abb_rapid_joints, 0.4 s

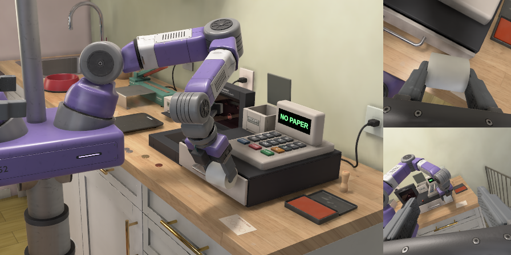R joints 14 26 -4 105 62 88 56, 430 -106 379, -1 100 -7, 98 0 -18, 94. L joints -115 -58 -115 123 85 -101 167, 330 368 112, -22 50 -84, 91 41 0, 58. Torso joints 372. Camera 1289 -206 606, -84 43 -33, 45 89 2
T_ROB_R: MoveAbsJ [14.2,26.1,-4.3,105.1,61.6,88.2,55.7], vmax, fine, tool0;
T_ROB_R: g_MoveTo 94.0;
T_ROB_L: MoveAbsJ [-115.0,-58.4,-115.1,122.6,84.7,-101.0,166.7], vmax, fine, tool0;
T_ROB_L: g_MoveTo 57.9;
Set_torso [371.7];

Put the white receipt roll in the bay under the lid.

T_ROB_R: MoveAbsJ [14.2,26.1,-4.3,105.1,61.5,88.2,55.7], vmax, fine, tool0;
T_ROB_L: MoveAbsJ [-98.2,-46.5,-102.8,131.3,89.1,-96.2,155.4], vmax, fine, tool0;
T_ROB_L: g_MoveTo 53.5;
